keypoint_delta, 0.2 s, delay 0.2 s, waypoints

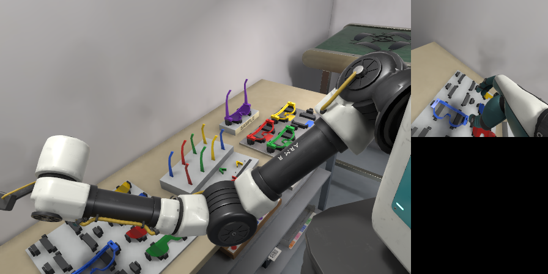R -352 484 442, 0 100 0, -74 0 67, 53, tips 15 13 124, 24 80 125, 6 81 125, -10 40 66, -21 39 60. Base. Camera 697, -5 56 82, 100 9 0

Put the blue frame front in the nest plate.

R493556489503500498496500504t500500500i500501500m500500500r500500500l500500500 B500500500
